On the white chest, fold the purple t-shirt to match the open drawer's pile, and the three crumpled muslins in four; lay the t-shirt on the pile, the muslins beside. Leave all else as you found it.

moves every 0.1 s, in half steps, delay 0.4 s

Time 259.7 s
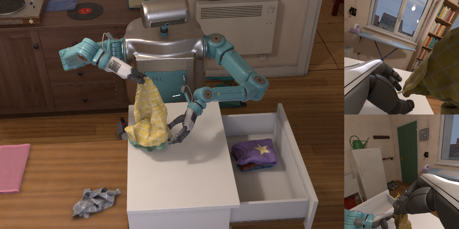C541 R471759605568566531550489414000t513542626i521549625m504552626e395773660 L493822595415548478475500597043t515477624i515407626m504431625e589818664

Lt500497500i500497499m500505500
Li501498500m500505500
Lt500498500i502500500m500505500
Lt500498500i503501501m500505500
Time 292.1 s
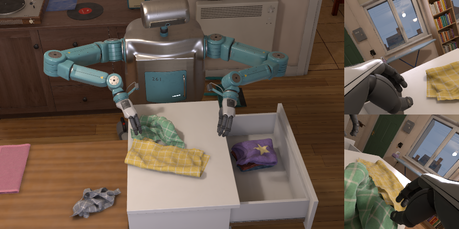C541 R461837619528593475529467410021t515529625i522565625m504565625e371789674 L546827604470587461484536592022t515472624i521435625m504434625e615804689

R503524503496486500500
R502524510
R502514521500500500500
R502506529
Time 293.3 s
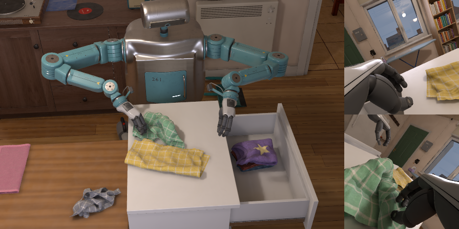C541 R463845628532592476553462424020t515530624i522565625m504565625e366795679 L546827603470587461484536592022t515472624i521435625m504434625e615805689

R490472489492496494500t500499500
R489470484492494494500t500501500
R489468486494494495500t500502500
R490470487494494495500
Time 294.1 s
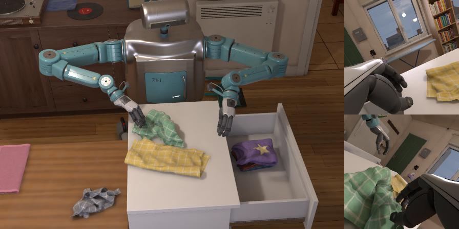C541 R462839631537589473555456429023t515527625i522565625m504565625e363794685 L546827603470587461484536592022t515472624i521435625m504434625e615805689

hold
hold
hold
R498504495500504500500t500498500i500503501m500502500
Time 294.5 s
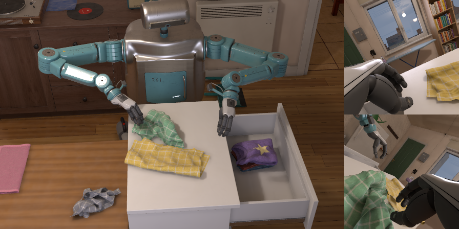C541 R461834629539587470555452432022t515528625i522565625m504565625e361794688 L546827603470587461484536592022t515472624i521435625m504434625e615805689

R497506488497508501500t500496500i500504501m500504500
R494508480493512501500
R492510474490514502500
R491512472490516502500
R491512472491516500500
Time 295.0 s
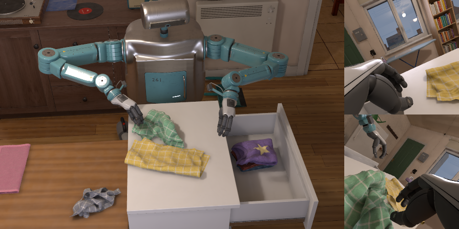C541 R460834628539587469554451432024t515527625i522566625m504566625e361794688 L546827604470587461484536592022t515472624i521435625m504434625e615805689

R493512473491518500500
R493512473492518503500
R493512473492516503500
R493512473490514502500
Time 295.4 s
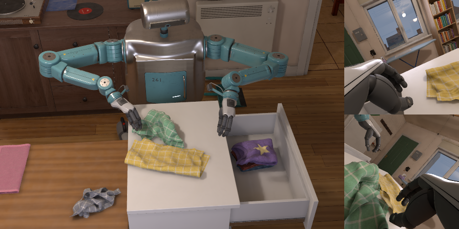C541 R459836623534585460548448429030t515524625i522569626m504569625e362797685 L546827604470587461484536592022t515472624i521435625m504434625e615805689

R496520479493510501500
R502526486
R507526485e511506485
R509518480
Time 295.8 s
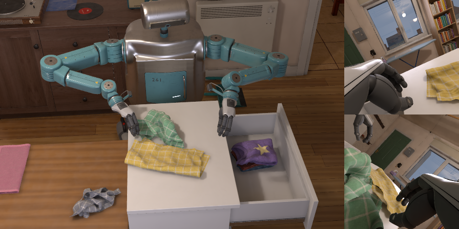C541 R457839617528583452540444427030t515524625i522569626m504569626e364800681 L546827603470587461484536592022t515472624i521435625m504434625e615805689

R512510477
R512508473t500499500
R511506474t500498500
R509504480t500497500
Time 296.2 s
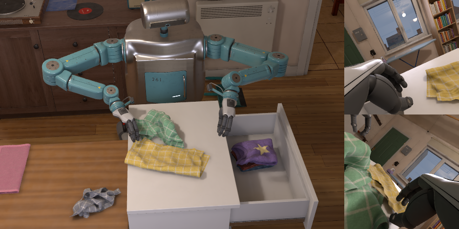C541 R457843613526582449538442428029t515525625i522569626m504569626e367802678 L546827603470587461484536592022t515472624i521435625m504434625e615805689

Rt500496500
Rt500495501
hold
Rt500495501
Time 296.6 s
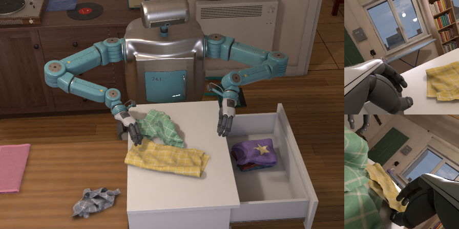C541 R460844608526582449538443428027t515527624i522569626m504569626e370802674 L546827604470587461484536592022t515472624i521435625m504434625e615804689

hold
Rt500503501i500493500m500494500
R497504501
R497504503t500504500i500493499m500494500
Rt500505500i500493500m500494500
R498502504t500505500i500494500m500494500
R498500504t500505500i500494500m500494500
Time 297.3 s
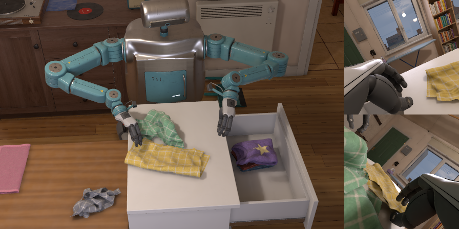C541 R460844607526582449538442428028t515526624i522568626m504569626e370802673 L546827604470587461484536592022t515472624i521435625m504434625e615804689

Rt500505500i500493500m500494500
R498498504t499505500i500493500m500494500
Rt499505500i499492499m500494500
R498500504t500506499i499494498m500494499
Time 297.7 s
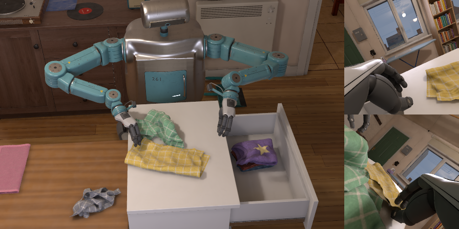C541 R460844608526582449538443428011t516533625i522558626m504560626e370803674 L546827603470587461484536592022t515472624i521435625m504434625e615804689

Rt500507500m500494500
R498500504t500506499i500498499m500499499
Rt501509497i500495498m501498499
Rt501510497i499493498m501497499
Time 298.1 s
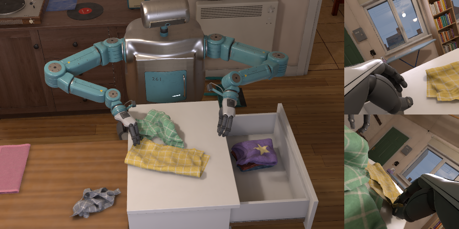C541 R459844608526582449538443428000t515538625i522551626m504553626e369803674 L546827603470587461484536592022t515472624i521435625m504434625e615804689

hold
Ri499495498
hold
Rm500498498
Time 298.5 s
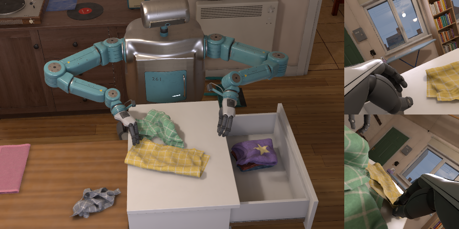C541 R459844609526582449538443428000t514538626i521549625m504549625e369803675 L546827604470587461484536592022t515472624i521435625m504434625e615804689

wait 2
R503490499503502497500
R506480496507504494500
R509466491509508489500
R509458489510510487500e509472491
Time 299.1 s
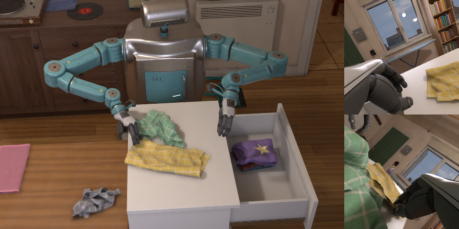C541 R459844609526582449538443428000t514539626i521550625m504549626e369803675 L546827603470587461484536592022t515472624i521435625m504434625e615804689

R510452487511510485500
R512454488513510486500
R511462490509508489500
R508472492506506492500
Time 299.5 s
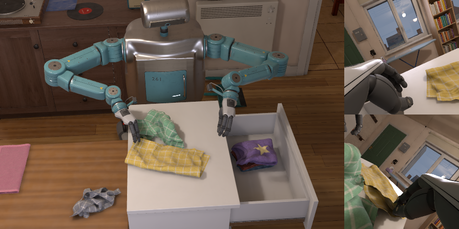C541 R460839608529583452532444423000t514539626i521550625m504549625e370801674 L546827603470587461484536592022t515472624i521435625m504434625e615804689

R502486496
hold
hold
hold
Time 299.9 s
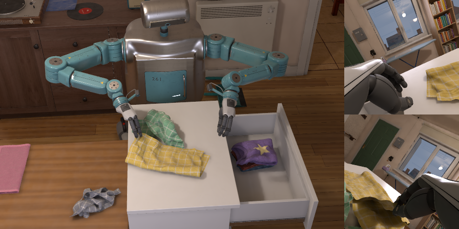C541 R463830606533583456522448418000t514539626i521550625m504549625e372795672 L546827603470587461484536592022t515472624i521435625m504434625e615804689

R508490492503500499500 L506496501503502503500t500504501i500496501m500497500
R515478485505500498500 L512488499507502510500t500509501i500491501m500491500
R526462476506502496500 L518480499508504517500t500508500i500492500m500492500
R530454472509502495500e532462477 L520478500509506519500
R530448472510502493500e533456480 L521476498510506522500
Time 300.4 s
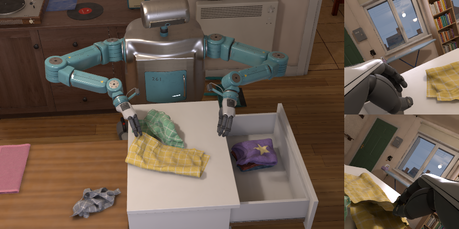C541 R463829605534583457521448417000t514539626i521550625m504549625e372794672 L546827603470587461484536592022t515472624i521435625m504434625e615804689

R529446474510502493500 L519476497512506523500
R526446476510502493500 L513478499512506523500
R520446480510502493500 L512480499509506524500
R513444486509502495500 L510484498509506524500
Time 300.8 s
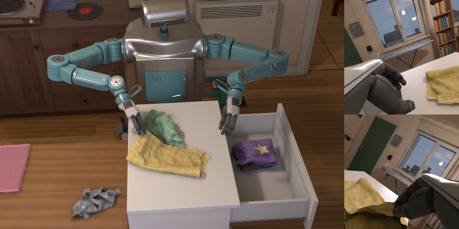C541 R468822601536584460519452414000t514539626i521550626m504549625e377789668 L549824604461586467483529594039t515480625i521426625m504426625e617803693

R508442492509502495500 L505486498508508521500
R502442496507502494500e510468507 L503490499507508518500
R500442500507500494500e509468509 L501492498506506516500
R500442500506500496500e507470510 L499492497505504513500
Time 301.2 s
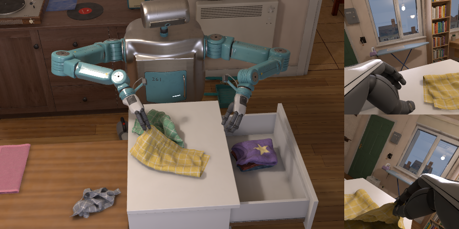C541 R473811596540585466515457411000t514539626i521550626m504549625e383781665 L551819604445580475483519597039t515480624i521426625m504426625e618802695

R500440500506500496500 L497492497503504512500
R497440501506500496500 L495492496504506515500
R499440502506500496500 L495494496504506515500
R499438502506502496500 L494494495504506515500
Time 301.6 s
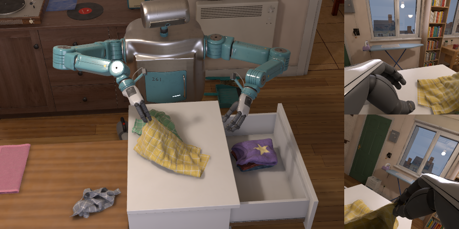C541 R474799595542586471513462408000t514539626i521550626m504549625e385775666 L552816604433573483486511598039t515480624i521426625m504426625e618803696

R500438504506502496500 L491494496502506514500
R499436508506500496500 L490494493502504514500
R498436510507500494500e514474508 L488496492504504515500
R500436511507500494500e516472509 L484498493504506515500
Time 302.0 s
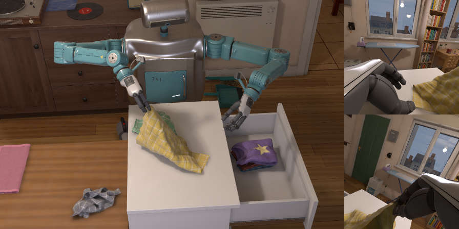C541 R474787596545586475512466407000t514539626i521550626m504549625e387770667 L551814603426566487489507599039t515480624i521426625m504426625e618804695

R499436513506500496500 L484500493502506514500
R499446513503500497500 L485500493503504512500
R498462510503502497500 L488502497503502508500
R500480504 L492500499
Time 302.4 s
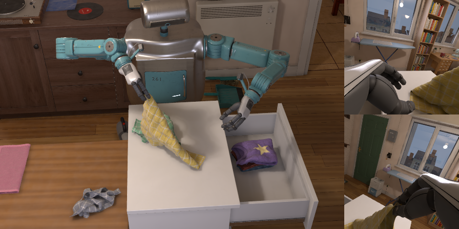C541 R474773597547585479510470405000t514539626i521550626m504549625e390765668 L548813602419558492492503600039t515480624i521426625m504426625e617805693

hold
R500500500
hold
hold
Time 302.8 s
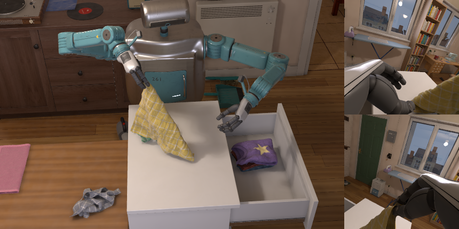C541 R474762600550585481509473404000t514539626i521550626m504549625e393761669 L545812601414551496495500600039t515480624i521426625m504426625e616807691

hold
hold
hold
hold
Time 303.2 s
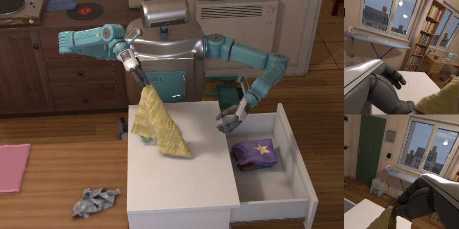C541 R474761600550585482509474404000t514539626i521550626m504549625e393761669 L544812601414551496495500600039t515480624i521426625m504426625e616807691

hold
hold
hold
hold
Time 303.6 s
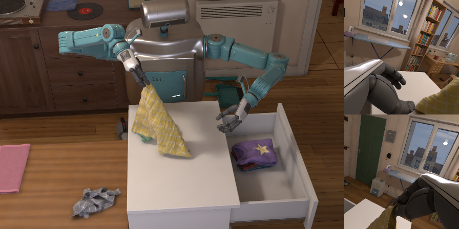C541 R474761600550585482509474404000t514539626i521550626m504549625e393761669 L545812601414551496495500600039t515480624i521426625m504426625e616807691

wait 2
R500494500501504498500 L496500498
R499486502501510498500 L492498499
R501480503503518497500 L487496501
R500474504504524495500 L482496501
R502472505504528495500 L483496499e495494491
R500472504502528495500t501509497 L483496499e498490495
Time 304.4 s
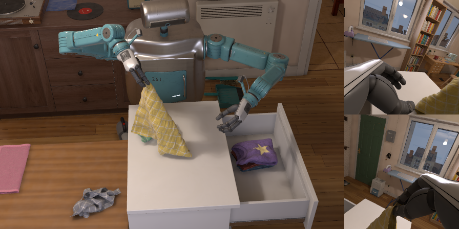C541 R474761600550585481508474404000t514539626i521550626m504549625e393760670 L544812601414551496495500600039t515480624i521426625m504426625e616807691

R501476503502528495500 L483494499
R499478502504526495500e525474513 L483496499
R501478503504526495500e527472514 L483496499
R502482505502528495500e527474514 L485496500
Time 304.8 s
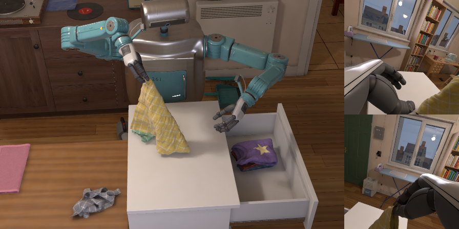C541 R474756601549584476492477403000t514539626i521550626m504549625e397756672 L541812600414551496495500600039t515480624i521426625m504426625e615806689

R502488505502528495500 L487496501
R501490503504526495500 L487496499
R501494503502526495500 L487496499
R501498503500526496500 L487498501499498502500
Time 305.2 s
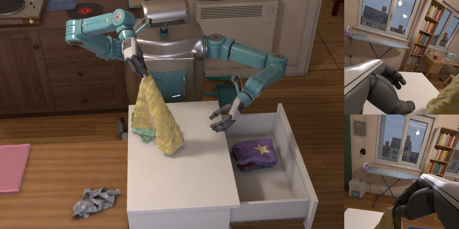C541 R474751601547583468472480406000t514539625i521550625m504549625e402750674 L538811600414551496495500600039t515480624i521426625m504426625e614805688

R500500504499528497500 L488496501499494502500
R500500504497528497500 L490496502499494502500
R502500505497528497500e526496496 L490496502500494500500
R503502503497526497500 L488498501500492500500
